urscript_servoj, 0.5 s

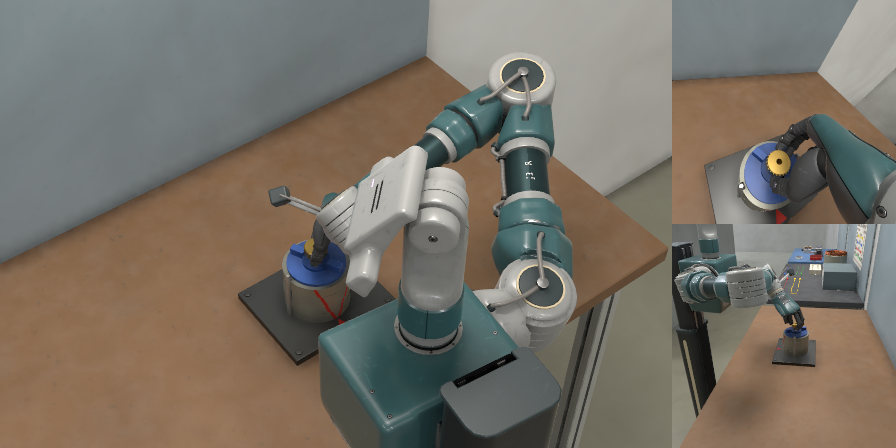R joints 104 35 -99 139 -117 103 -30, 418 -48 136, 20 23 -95, 74 -67 0, 32, tips 12 18 124, 23 66 126, 6 64 125, -10 42 56, -22 41 51. Torso joints 659. Base. Camera -609 477 1420, 60 -32 -73, -49 -87 -1
servoj([1.8146, 0.6050, -1.7262, 2.4325, -2.0404, 1.8061, -0.5221])
rq_move(171)
set_thumb([0.012, 0.018, 0.124])
set_index([0.023, 0.066, 0.126])
set_middle([0.006, 0.064, 0.125])
set_ring([-0.010, 0.042, 0.056])
set_little([-0.022, 0.041, 0.051])
set_torso([0.659])
set_base([0.000, 0.000, 0.0000])

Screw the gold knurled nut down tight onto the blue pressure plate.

servoj([1.9348, 0.5640, -1.8230, 2.2919, -1.8648, 1.7608, -0.6872])
rq_move(97)
set_thumb([0.015, 0.005, 0.124])
set_index([0.023, 0.084, 0.126])
set_middle([0.006, 0.083, 0.125])
set_ring([-0.010, 0.040, 0.061])
set_little([-0.021, 0.039, 0.055])
set_base([0.000, 0.000, 0.0004])
